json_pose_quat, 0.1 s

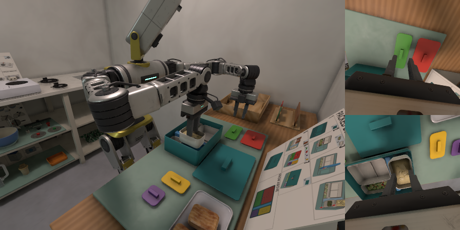R 382 -67 136, 0 0 -100, -2 -100 0, 33. L 474 249 114, 0 1 -100, 100 -3 0, 30. Base. Camera 607 -533 449, -51 74 -44, 81 58 4
{"right": {"position": [0.382, -0.067, 0.136], "rotation": [0.000, 1.000, -0.011, -0.002], "gripper": 0.033}, "left": {"position": [0.474, 0.249, 0.114], "rotation": [0.004, -0.719, -0.695, -0.001], "gripper": 0.030}, "base": [0.000, 0.000, 0.000]}

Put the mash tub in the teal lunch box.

{"right": {"position": [0.385, -0.069, 0.115], "rotation": [0.000, 1.000, -0.010, -0.002], "gripper": 0.042}}
